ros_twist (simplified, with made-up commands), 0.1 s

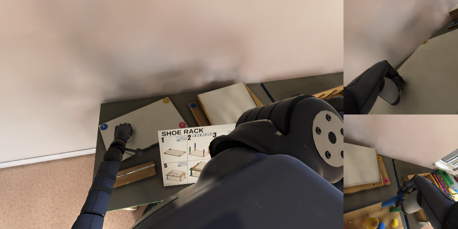R 39 -697 198, 0 -1 -100, 38 -93 1, 15, tips 15 31 124, 21 60 125, 3 62 126, -12 55 122, -28 58 109. L 536 -123 30, 35 -31 -88, -66 59 -47, 0, tips 21 -44 80, 18 -48 125, 6 -43 74, -10 -40 66, -22 -38 60. Base. Head -40 56. Camera 103 -46 766, 42 -36 -83, -64 -77 0

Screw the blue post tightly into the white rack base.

right_twist: {linear: {x: 0.177, y: 0.139, z: 0.039}, angular: {x: 0.00, y: 0.00, z: 0.44}}
right_gripper: {position: 0.000}
right_thumb: {thumb_x: 0.000, thumb_y: 0.000, thumb_z: 0.000}
right_index: {index_x: 0.005, index_y: 0.012, index_z: 0.000}
right_middle: {middle_x: 0.000, middle_y: 0.000, middle_z: 0.000}
right_ring: {ring_x: 0.000, ring_y: 0.000, ring_z: 0.000}
right_little: {little_x: 0.000, little_y: 0.000, little_z: 0.000}
left_twist: {linear: {x: -0.020, y: 0.017, z: -0.039}, angular: {x: 0.00, y: 0.00, z: 0.00}}
left_gripper: {position: 0.000}
left_thumb: {thumb_x: 0.000, thumb_y: 0.000, thumb_z: 0.000}
left_index: {index_x: 0.000, index_y: 0.000, index_z: 0.000}
left_middle: {middle_x: 0.000, middle_y: 0.000, middle_z: 0.000}
left_ring: {ring_x: 0.000, ring_y: 0.000, ring_z: 0.000}
left_little: {little_x: 0.000, little_y: 0.000, little_z: 0.000}
cmd_vel: {linear: {x: 0.000, y: 0.000}, angular: {z: 0.00}}
head: {pan: 0.00, tilt: 0.00}
